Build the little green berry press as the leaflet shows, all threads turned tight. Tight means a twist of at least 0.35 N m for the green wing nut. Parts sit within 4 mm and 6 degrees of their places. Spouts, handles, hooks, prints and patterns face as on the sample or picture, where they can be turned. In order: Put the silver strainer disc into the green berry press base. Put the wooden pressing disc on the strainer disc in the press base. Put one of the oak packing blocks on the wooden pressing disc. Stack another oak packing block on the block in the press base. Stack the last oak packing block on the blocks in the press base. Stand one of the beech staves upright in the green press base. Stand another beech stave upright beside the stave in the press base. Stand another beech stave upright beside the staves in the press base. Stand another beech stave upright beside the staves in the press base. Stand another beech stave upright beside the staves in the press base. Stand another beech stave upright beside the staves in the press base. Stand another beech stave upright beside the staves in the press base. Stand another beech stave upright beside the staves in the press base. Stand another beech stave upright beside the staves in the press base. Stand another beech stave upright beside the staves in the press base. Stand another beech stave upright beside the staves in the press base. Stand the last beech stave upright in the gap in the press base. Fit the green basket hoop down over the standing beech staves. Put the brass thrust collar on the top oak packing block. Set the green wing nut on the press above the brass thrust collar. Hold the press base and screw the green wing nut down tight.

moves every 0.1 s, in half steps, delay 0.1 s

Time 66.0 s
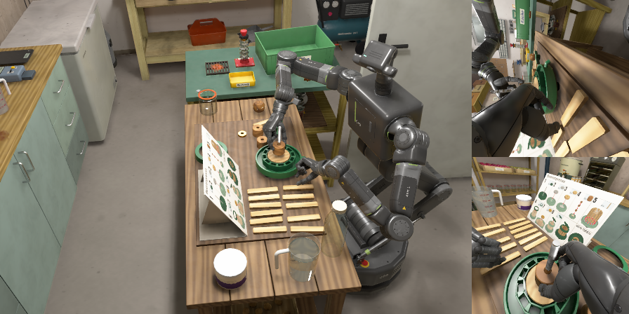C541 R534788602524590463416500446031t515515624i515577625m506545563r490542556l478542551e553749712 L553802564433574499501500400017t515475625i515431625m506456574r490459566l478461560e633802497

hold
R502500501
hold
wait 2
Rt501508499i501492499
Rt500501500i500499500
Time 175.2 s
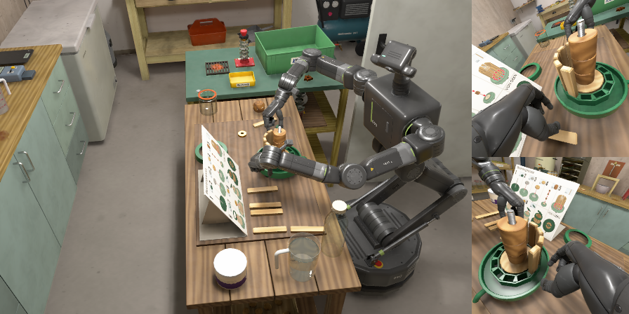C541 R533787628515591461407499463017t515525625i516570626m506543574r490540566l479539560e585753726 L519794569519597513556500417017t516475625i516431626m506456574r490460566l479461559e594768530

L501506490483522530500
L503508491485522531500e513516475
L503510491485522531500
L502508488487522531500
L502508488489522532500
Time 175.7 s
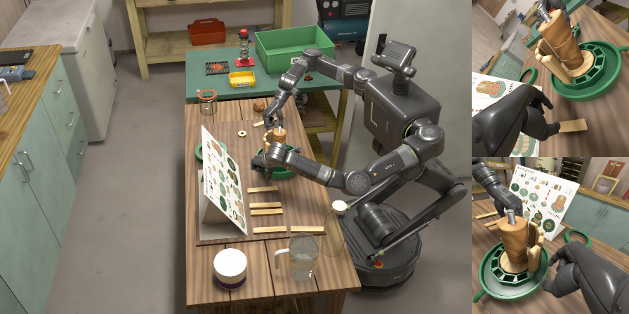C541 R533787628515591461407499463017t515525625i516570626m506543574r490540566l479539560e585753726 L518797566491600496537500407017t516475625i516431626m506456574r490460566l479461559e599773524

L502510488490522533500
L503510486491522531500
L503510486493522531500
L503508486493522531500
L503508486496520530500
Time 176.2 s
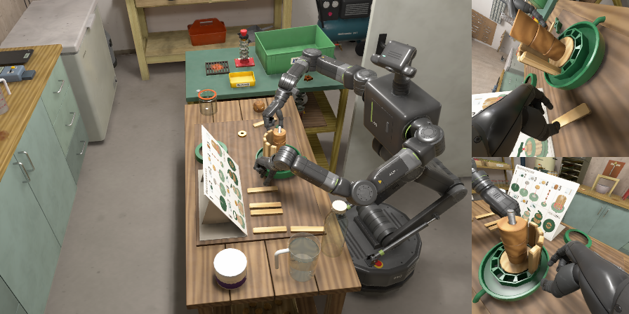C541 R533787628515591461407499463017t515525625i516570626m506543574r490540566l479539560e585753726 L517800563466594493521500402017t516475625i516431626m506456574r490460566l479461559e603779519

L502506488497516527500
L503508492498512518500
L501502496499506510500
hold
hold
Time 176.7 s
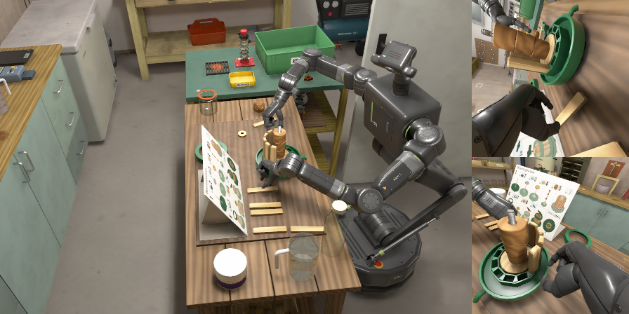C541 R533787628515591461407499463017t515525625i516570626m506543574r490540566l479539560e585753726 L516801561448585496508500400017t516475625i516431626m506456574r490460566l479461559e608784515

L503498499500500500500
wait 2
L503506499
L502514501
L503528503
L502538505
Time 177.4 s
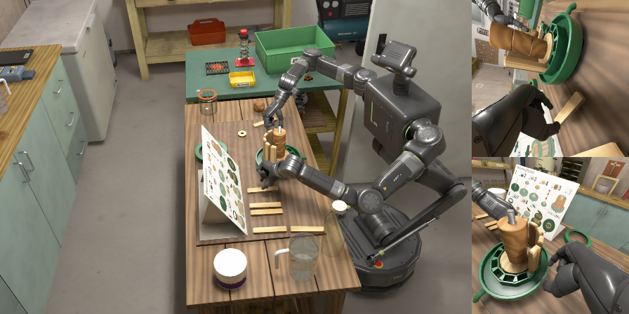C541 R533787628515591461407499463017t515525625i516570626m506543574r490540566l479539560e585753726 L516803561447585496508500400017t516475625i516431626m506456574r490460566l479461559e608785515

L502542505
L503538503
L504526501
L503516499
hold
